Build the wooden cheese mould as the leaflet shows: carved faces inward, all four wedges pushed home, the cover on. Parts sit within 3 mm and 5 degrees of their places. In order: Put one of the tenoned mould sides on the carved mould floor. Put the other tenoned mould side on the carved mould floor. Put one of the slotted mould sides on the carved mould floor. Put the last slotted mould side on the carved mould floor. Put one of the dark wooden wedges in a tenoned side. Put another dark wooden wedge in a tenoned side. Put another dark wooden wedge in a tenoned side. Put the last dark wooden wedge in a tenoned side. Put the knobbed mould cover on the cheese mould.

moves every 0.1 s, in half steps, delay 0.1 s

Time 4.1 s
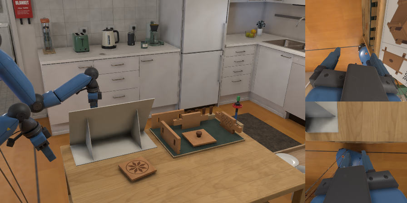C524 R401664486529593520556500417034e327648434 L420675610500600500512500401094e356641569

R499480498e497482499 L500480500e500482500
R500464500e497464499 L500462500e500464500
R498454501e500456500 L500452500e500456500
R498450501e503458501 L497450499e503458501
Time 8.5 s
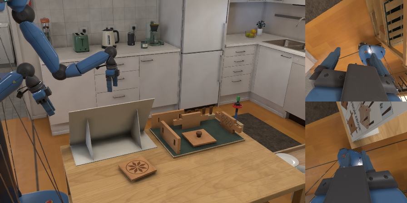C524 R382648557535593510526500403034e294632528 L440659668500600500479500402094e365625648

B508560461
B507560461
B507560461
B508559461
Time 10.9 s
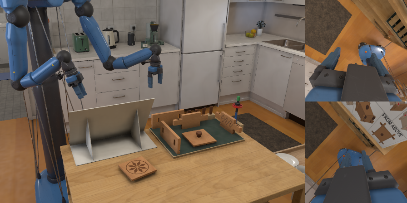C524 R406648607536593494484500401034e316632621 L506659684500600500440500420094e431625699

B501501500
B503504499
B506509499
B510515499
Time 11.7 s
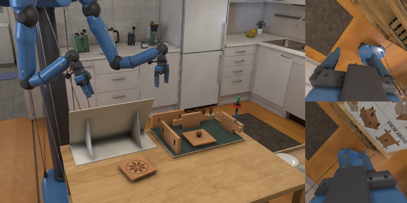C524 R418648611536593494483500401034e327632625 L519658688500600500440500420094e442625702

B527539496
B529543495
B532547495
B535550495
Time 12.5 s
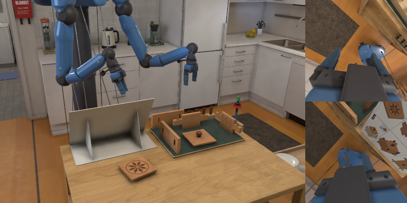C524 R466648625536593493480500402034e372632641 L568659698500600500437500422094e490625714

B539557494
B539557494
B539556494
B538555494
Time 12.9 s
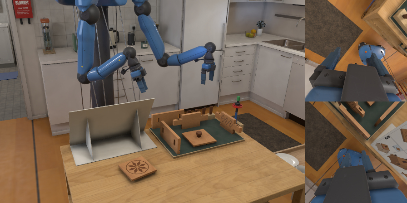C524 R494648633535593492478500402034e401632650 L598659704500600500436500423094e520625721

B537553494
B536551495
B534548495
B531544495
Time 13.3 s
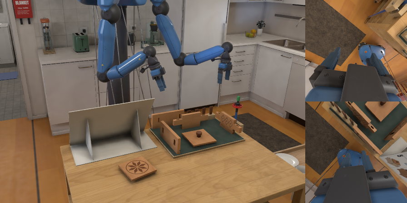C524 R521648639535593492476500403034e428632658 L626659708500600500434500424094e549625727

B528541496
B525537496
B523533496
B521532497
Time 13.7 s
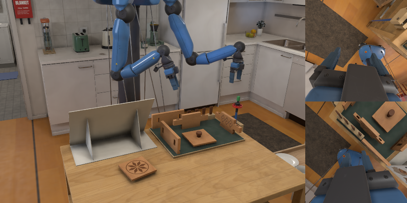C524 R538648643535593491475500403034e449632664 L644658711500600500433500426094e570625731

B517526498
B513518499
B509512499
B504507499
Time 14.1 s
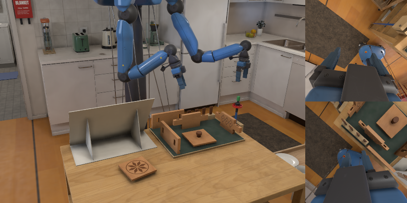C524 R551648646535593491474500403034e467633666 L657658713500600500433500426094e587624734

hold
hold
hold
hold
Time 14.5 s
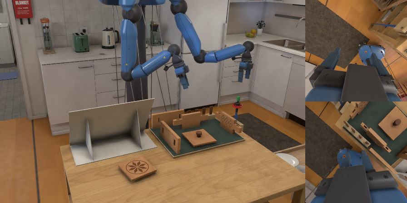C524 R551647646535593491474500403034e469633667 L658657713500600500433500426094e590624735

hold
hold
hold
hold
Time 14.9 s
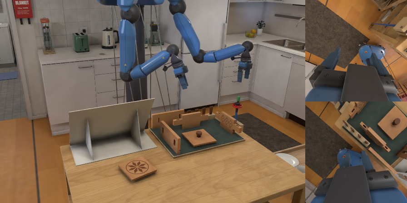C524 R552648646535593491474500403034e469633666 L659659713500600500433500426094e589624735

hold
hold
R503506489500496500500 L500500500 B500500500
R516516478499492503500
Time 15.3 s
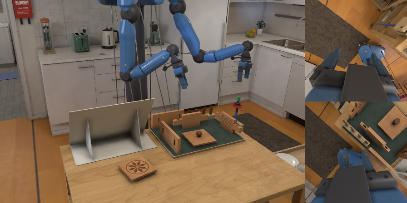C524 R551648646536593491475500403034e469633666 L657657713501600500433500426094e589624735

R526528464497486503500 L515512501
R526534450495476504500
R518538439491468505500
R510540432489464504500
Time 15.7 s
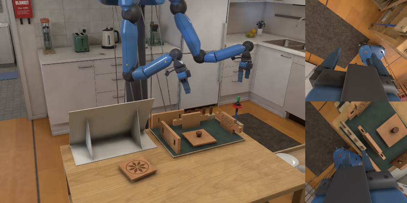C524 R555653637535594493489497401034e472633667 L659658714500600500433500426094e590624735

R497540432490462501500
R492536435494462500500
R495536445504464499500
R498536454512468498500
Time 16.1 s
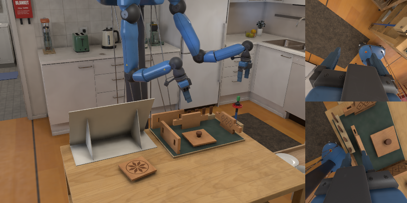C524 R554661622535594499518492402034e476633666 L657657713501600500433500426094e589624735

R501536464512476498500
R502538474510482497500
R501534485505488496500
R499528496501494497500
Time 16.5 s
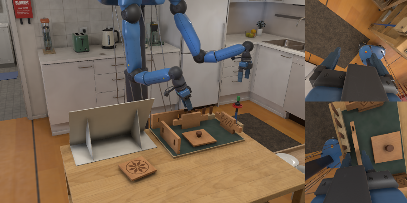C524 R554668615537592514535500407034e481633662 L658658714500600500433500426094e590624735

R501516502
R503508501501500502500
R506504498
hold
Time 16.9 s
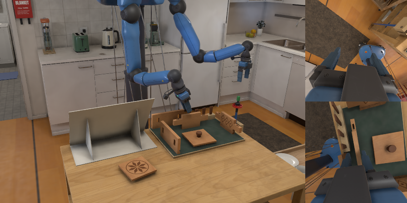C524 R553671615537592515537500407034e480633662 L658658714500600500433500426094e589624735

hold
hold
R504504499
R506506500
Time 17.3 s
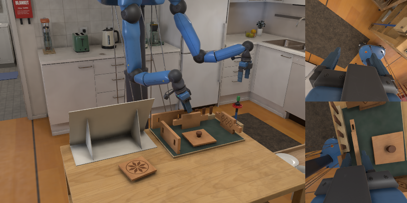C524 R553671615537592515537500407034e481633662 L658658714500600500433500426094e590624735

R508506499
hold
hold
R504504499
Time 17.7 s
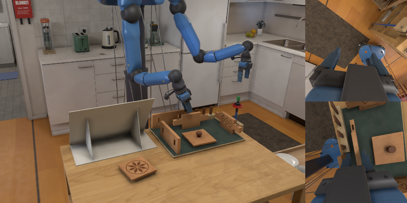C524 R554671615537592515537500407034e481633662 L658658714500600500433500426094e589624735

R504506499
R509516501
R516526503
R522534503
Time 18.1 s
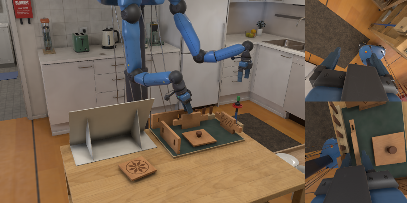C524 R555673615537592515537500407034e481633662 L658658714500600500433500426094e590624735

R525538505
R520532504
R515524501500498500500
R509516501
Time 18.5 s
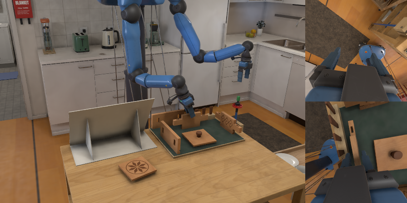C524 R558680616537592515537500407034e482633661 L658658714500600500433500426094e590624735

R504508501500500500500
hold
hold
R504504499500500500465
hold
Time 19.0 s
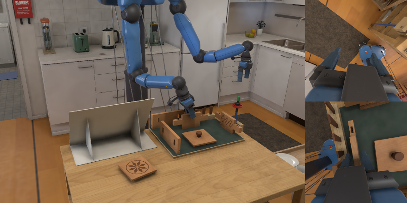C524 R559681616537592515538500407034e482633661 L658658714500600500433500426094e590624735

hold
hold
hold
hold
hold
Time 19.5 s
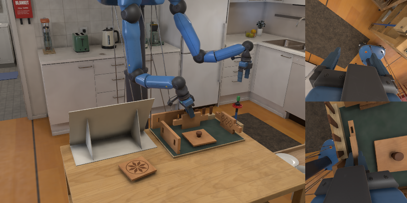C524 R559681616537592515538500407016e482633661 L658658714500600500433500426094e590624735

hold
R504484499
R503462497
R502442480501506502500
R499430458501512502500
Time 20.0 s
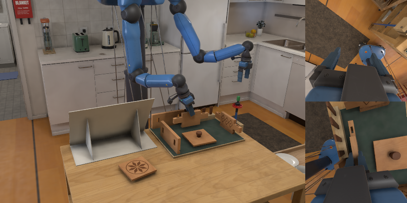C524 R559676616537592515538500407015e483633661 L658658714500600500433500426094e590624735

R493430427500518500500
R486436404500524500500
R478446392499528503500
R470456388499530503500
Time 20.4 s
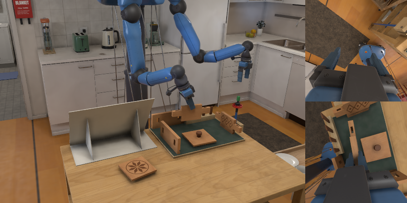C524 R556661601539592510525500403015e488632654 L658658714500600500433500426094e590624735

R464462388498530501500
R460464389496532501500
R455472393496534501500
R451480392498534501500
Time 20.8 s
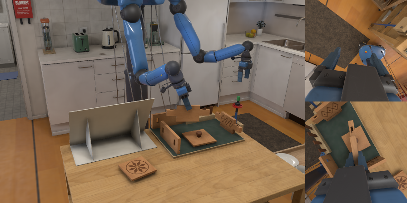C524 R548651576539592499501499400015e493629641 L658658714500600500433500426094e590624735

R446490391500534500500
R441500395501534502500
R434512399499536503500
R430518405498536501500
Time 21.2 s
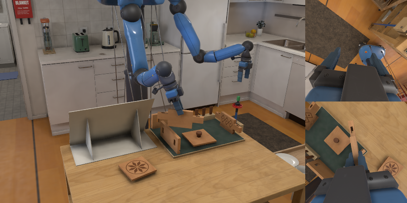C524 R535648553538592489476499403015e492625629 L658658714500600500433500426094e590624735

R423524411500536500500
R419528417500534500500
R416534422498532501500
R411538426500532500500
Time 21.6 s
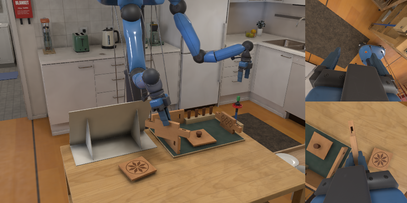C524 R518653532534592480451499413015e488621621 L658658714500600500433500426094e590624735

R408540431500532500500
R406540436500530500500
R403544441500528500500
R405544444500528500500
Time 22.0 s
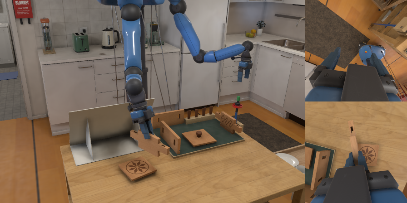C524 R497661516529592473431500427015e481617613 L658658714500600500433500426094e590624735

R411544453500524500500
R423542462498520501500
R439538473498514501500
R457532482500508500500
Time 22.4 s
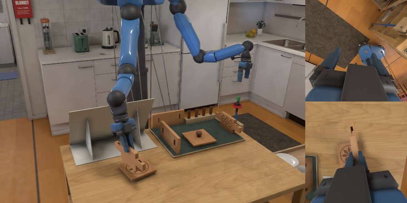C524 R476671505524592468419501441015e474611605 L658658714500600500433500426094e590624735

R477526493
R492520501
R501510504
hold
